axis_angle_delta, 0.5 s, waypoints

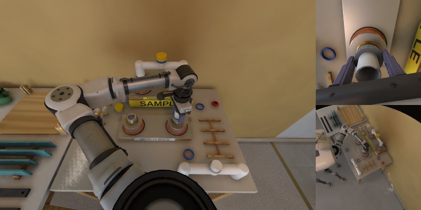R 635 -40 913, 0 1 -100, 92 38 0, 57. Base. Camera 248 9 1420, 66 8 -75, 11 -99 0

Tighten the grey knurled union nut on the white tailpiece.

position: 0.0 -0.2 0.0; rotation: 0.00 0.01 -1.00 70.5; gripper: 5.1
base: 0.0 0.0 0.0
